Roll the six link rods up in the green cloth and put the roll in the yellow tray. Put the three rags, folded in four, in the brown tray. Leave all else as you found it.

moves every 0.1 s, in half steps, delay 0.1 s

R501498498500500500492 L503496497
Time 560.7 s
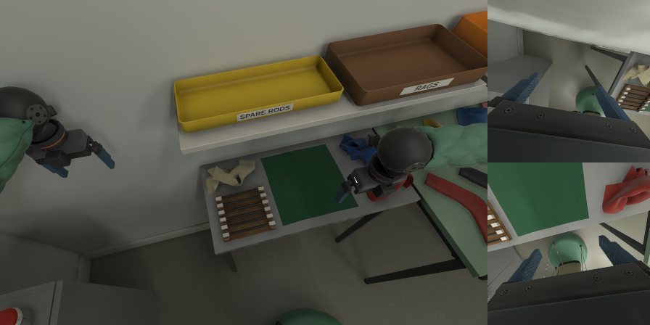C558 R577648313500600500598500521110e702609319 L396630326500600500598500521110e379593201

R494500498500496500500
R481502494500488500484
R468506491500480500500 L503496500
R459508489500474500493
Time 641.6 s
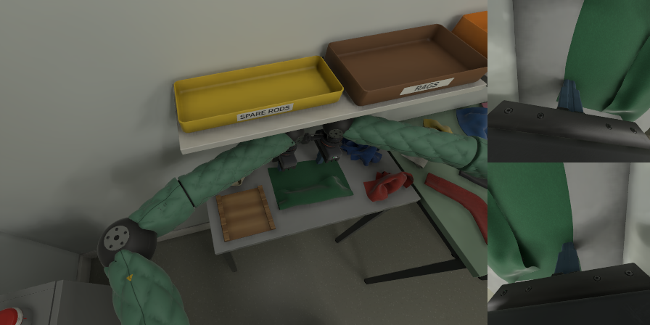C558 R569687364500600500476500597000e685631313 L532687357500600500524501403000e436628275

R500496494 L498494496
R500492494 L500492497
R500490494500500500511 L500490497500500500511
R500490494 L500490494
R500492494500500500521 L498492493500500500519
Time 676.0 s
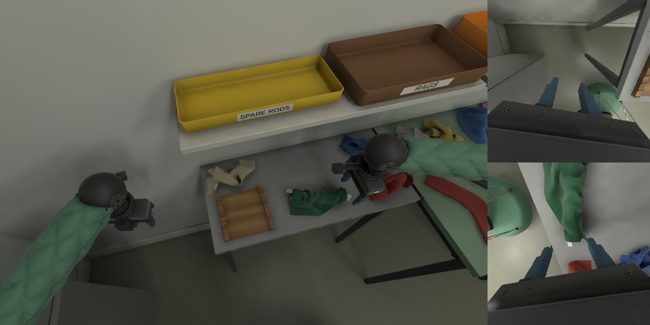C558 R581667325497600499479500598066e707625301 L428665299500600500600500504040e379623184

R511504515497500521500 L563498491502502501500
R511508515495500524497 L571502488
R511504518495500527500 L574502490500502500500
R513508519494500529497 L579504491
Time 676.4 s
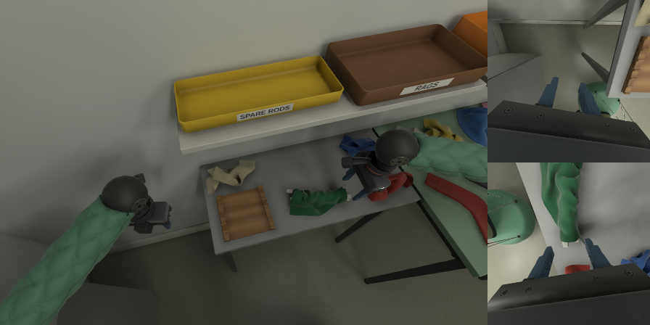C558 R583668328484599497479500598061e713628297 L439665298500600501600500503040e379622187

R514508520494500529500 L582506491500502500500
R516508519494500529497 L585504494
R513508516495500527500 L582504497500502500500e514494557
R513508516495500527497 L581504501
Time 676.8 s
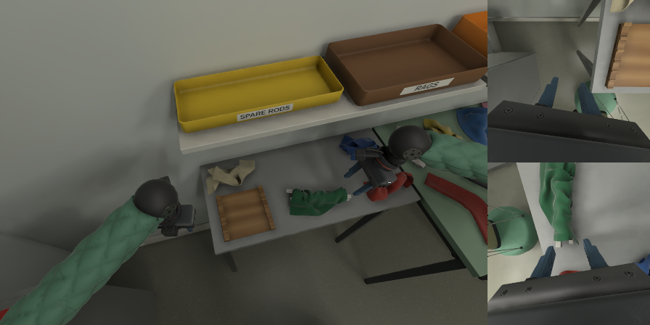C558 R586670332463592492479500598055e723636288 L457667296499600500600501502040e382622198

R511508515496500526500 L577504506498502499500
R509510513496500520497 L577506511
R506508511497500516500 L576504516500502500500
R505506507498500511497 L581504517
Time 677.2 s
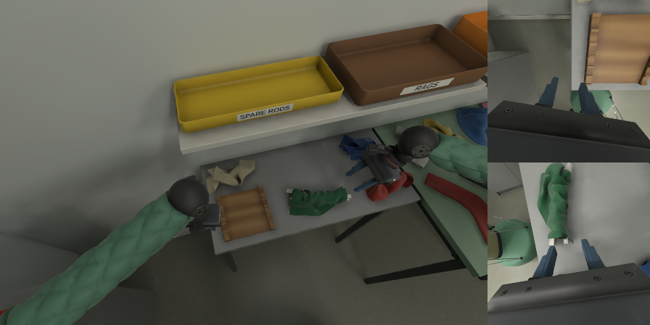C558 R588673336448585489479500598049e728640283 L474668298500600500600500501040e386622211

R505508504498500509500 L583504517501502498500e534498580
R500508500499500504497 L588504518
R497510497 L589504519500502500497
R493510496502500501497 L591506520500502500500
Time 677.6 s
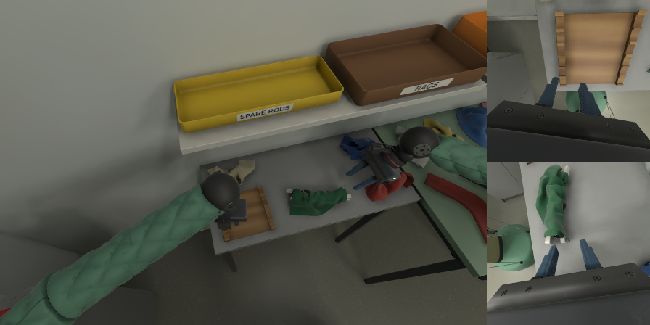C558 R588675337444582488479500598043e729641282 L489670302500600500600500499040e391621222

R490510496 L589506522e549504584
R490508496500500500497 L588506521501502498500e550504580
R491504495 L583506517e554504576
R495500496500500500497e492502509 L579508516e553504573
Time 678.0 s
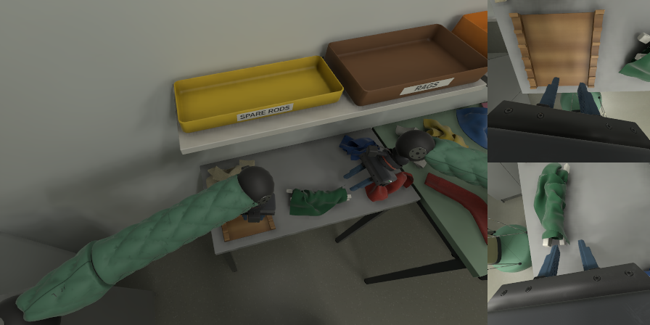C558 R586677336444582488479500598037e728642283 L510671307500600500600500498037e404621244

L573510516
R498490499500500500497 L569504518
L563510512500502500497
R497498497501500498497 L553510512
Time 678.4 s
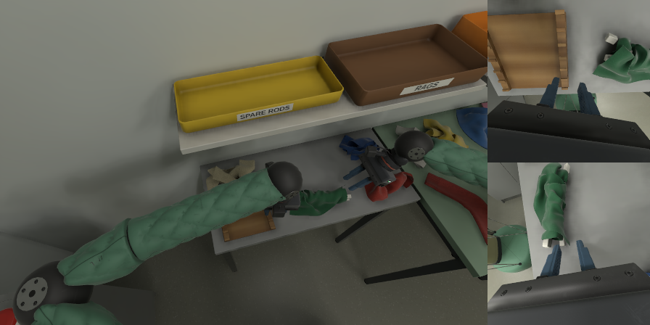C558 R586678336444582488479500598031e728641283 L523673310500600500600500498037e411622253

L545508512
R498496499500500500497 L537510509
L533512508
R500496497500500500497 L528516508e524512524
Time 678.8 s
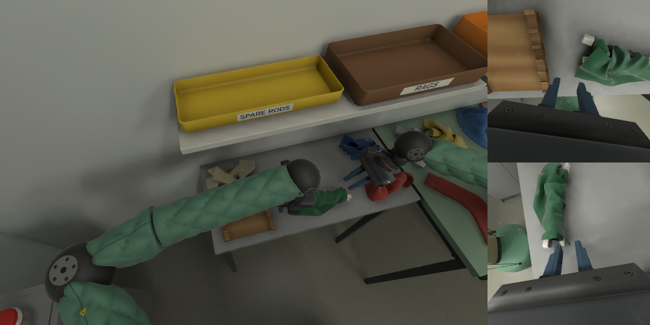C558 R586678336444582488479500598025e728641283 L534676313499600500600501497034e421624263

L525518508e523512522
R498496499500500500497 L523518507e521514521
L520516504e520512517
L515512505e517512514
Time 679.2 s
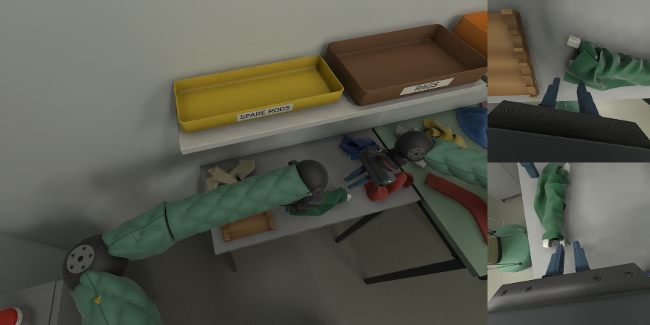C558 R586678336444582488479500598019e728641283 L539680315499600500600501497034e424625266

L513508503
hold
hold
hold
